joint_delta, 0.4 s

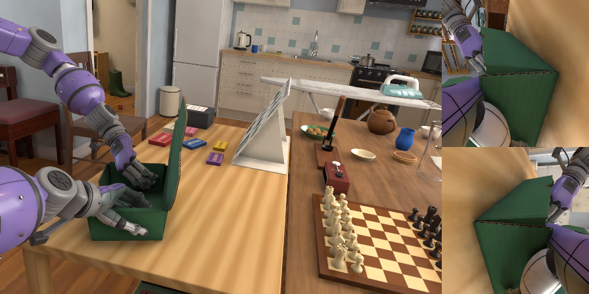R joints 67 51 -79 106 0 -25 -3, 534 -118 811, 78 -13 -61, 15 99 -1, 30, tips 13 23 124, 21 69 125, 4 67 125, -13 64 122. L joints 93 43 -107 88 13 4 -6, 573 80 810, 76 -17 -63, 20 98 -1, 28, tips 13 -24 125, 21 -69 125, 4 -65 125, -12 -63 121. Torso joints 437. Base. Camera 472 -700 1230, 33 87 -36, 94 -32 11

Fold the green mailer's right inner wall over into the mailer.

R456485534482429509512496t501503500i500500500m500500500r500500500 L449499553483480509468499t502498500i500499500m500500500r500500500 T499 B500500500
